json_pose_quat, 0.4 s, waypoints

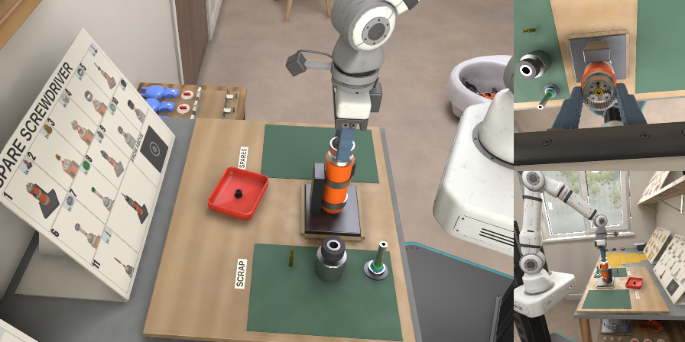R 343 278 188, 0 0 -100, 37 -93 0, 40. Camera 201 911 734, 31 -65 -70, -90 -43 1
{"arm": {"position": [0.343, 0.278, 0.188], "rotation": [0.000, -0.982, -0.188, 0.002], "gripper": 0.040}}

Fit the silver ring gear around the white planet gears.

{"arm": {"position": [0.343, 0.278, 0.178], "rotation": [0.004, -0.982, -0.187, 0.001], "gripper": 0.030}}
